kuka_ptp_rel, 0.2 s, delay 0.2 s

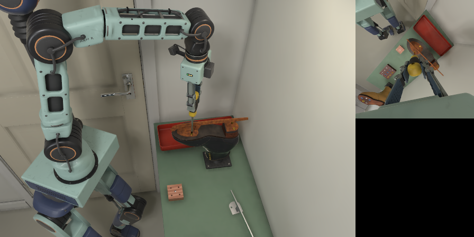R joints -32 6 6 96 0 78 -138, 362 260 1197, 0 1 -100, 5 100 1, 32. Torso joints 388. Base. Camera 542 -382 1891, -22 61 -76, 94 34 0

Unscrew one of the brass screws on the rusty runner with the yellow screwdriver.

PTP_REL {A1 -0.79, A2 -0.10, A3 -0.80, A4 0.14, A5 -0.02, A6 -0.11, A7 21.06}
GRIP(0.0)
